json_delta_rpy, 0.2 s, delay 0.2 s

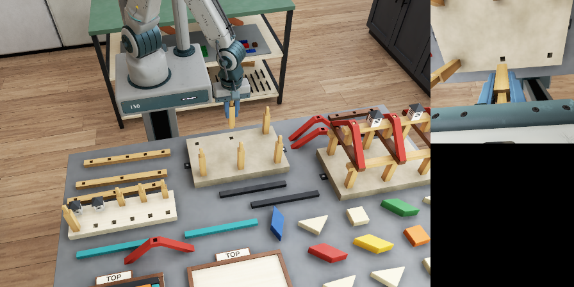R 334 256 999, 0 0 -100, 0 -100 0, 19. Base. Camera 1224 60 1816, -68 10 -73, 19 98 -4

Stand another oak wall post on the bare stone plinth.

{"arm": {"position": {"x": 0.8, "y": -0.2, "z": -24.9}, "grip": 0.00}}
